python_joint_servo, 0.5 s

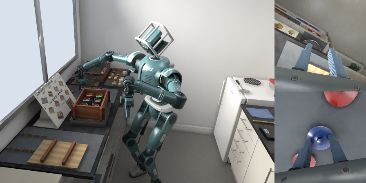R joints 68 78 -91 66 -85 67 -16, 396 -608 836, 0 0 -100, 6 -100 0, 36. L joints 95 59 -78 101 96 -106 21, 448 302 1087, 0 0 -100, 37 93 0, 34. Torso joints 416. Base. Camera 1108 1329 1838, -52 -73 -44, -83 55 6
right.servo_j([1.186, 1.353, -1.592, 1.151, -1.484, 1.174, -0.274])
right.gripper.move(0.036)
left.servo_j([1.661, 1.031, -1.358, 1.764, 1.678, -1.848, 0.374])
left.gripper.move(0.034)
torso.move(0.416)
base.move(0.000, 0.000, 0.000)

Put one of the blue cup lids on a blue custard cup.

right.servo_j([1.180, 1.347, -1.593, 1.143, -1.481, 1.167, -0.276])
right.gripper.move(0.000)
